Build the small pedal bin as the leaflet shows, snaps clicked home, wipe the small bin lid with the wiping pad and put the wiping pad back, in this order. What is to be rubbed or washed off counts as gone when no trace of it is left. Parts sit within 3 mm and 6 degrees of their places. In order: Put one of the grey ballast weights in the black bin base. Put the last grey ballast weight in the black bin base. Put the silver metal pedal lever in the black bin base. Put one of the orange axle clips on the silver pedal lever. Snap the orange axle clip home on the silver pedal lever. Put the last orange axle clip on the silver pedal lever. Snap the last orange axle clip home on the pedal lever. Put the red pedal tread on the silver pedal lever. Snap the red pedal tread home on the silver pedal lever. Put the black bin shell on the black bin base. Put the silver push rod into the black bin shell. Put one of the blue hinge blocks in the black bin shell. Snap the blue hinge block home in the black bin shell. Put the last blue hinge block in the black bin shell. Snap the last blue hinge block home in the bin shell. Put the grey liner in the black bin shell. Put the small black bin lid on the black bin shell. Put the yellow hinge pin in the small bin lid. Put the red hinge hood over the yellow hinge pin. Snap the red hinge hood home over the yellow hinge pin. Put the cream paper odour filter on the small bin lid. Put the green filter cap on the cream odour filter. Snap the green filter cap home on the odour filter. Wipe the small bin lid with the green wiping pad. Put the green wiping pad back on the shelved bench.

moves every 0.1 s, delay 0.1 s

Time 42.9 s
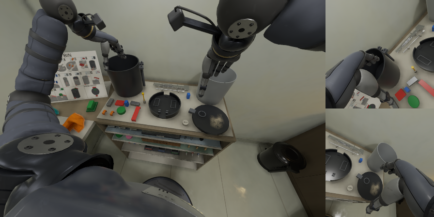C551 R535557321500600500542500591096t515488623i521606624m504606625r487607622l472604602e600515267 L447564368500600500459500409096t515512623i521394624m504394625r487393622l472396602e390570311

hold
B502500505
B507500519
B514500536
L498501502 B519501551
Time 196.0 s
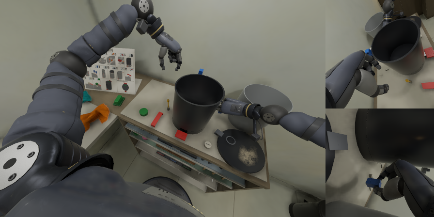C551 R583618343518571568403500526004t515535624i516562626m507544563r490541557l478541552e631555239 L509569363499600500401499513028t515483625i515423625m507457574r490460566l479461559e422551335

R500473489499502503500i501491497r500502499l500501499
R500461484499502503500
R500454482499503504500e506480476
R500452481499503504500t502509497i501491497e504479477
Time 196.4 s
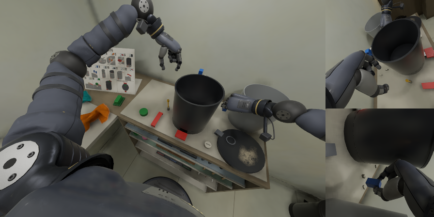C551 R583602336517572567405495530004t515534624i516562625m507545563r490543556l478542551e633548231 L509569363499600500401499513028t515483625i515423625m507457574r490460566l479461559e422551335

R500452481498503504500t502511497i501489497e503482477
R500452482498503504500t502513496i502487496e503487477
R499453483499503505500t501515495i502486495e501488480
R495456493499503505500t502516494i503484494e498484493
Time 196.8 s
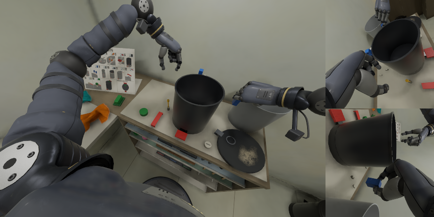C551 R583584329516575565406491534004t516535624i516561625m507545563r490543556l478542551e634543223 L509568363499600500401499513028t515483625i515423625m507457574r490460566l479461559e422551335

R488460506498504505500t501514495i502486495e496484509
R481473525498504505500t501513496i502488496e492484529
R476486539498503504500t501508498i501492498e487483542
R474491545499503504500e483485547
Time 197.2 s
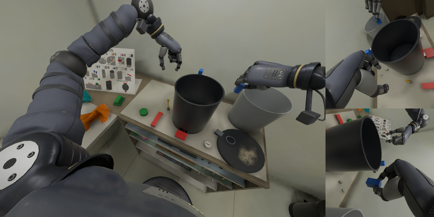C551 R577569335513577562409485539004t516535624i516561625m507545563r490543556l478542551e633536226 L509568363499600500401499513028t515483625i515423625m507457574r490460566l479461559e422551335

R475491545499503504500t501510497i501490497e480487546
R475491543499503504500t501512496i502488496
R476493540500503504500t501514496i502486496
R482504531500503503500t501516495i502484495
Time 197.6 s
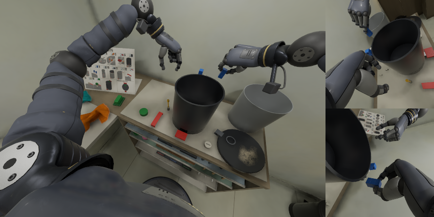C551 R565565354511580559412480543004t516535624i515561625m507545563r490543556l478542551e624530247 L509568363499600500401499513028t515483625i515423625m507457574r490460566l479461559e422551335

R489513519t502517494i503483494
R496511508t501518494i503482493
R500504501501500501500
hold
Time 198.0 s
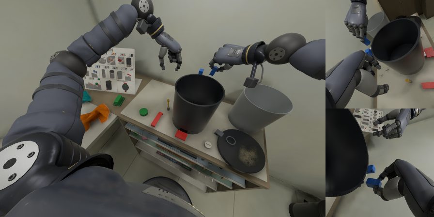C551 R561569361511580559413479545003t516535624i515561625m507545563r490543556l478542551e619531256 L509569362499600500401499513028t515483625i515423625m507457574r490460566l479461559e422551335

hold
R499505501499500499500
R499509501498500498500
R499508500e497496502
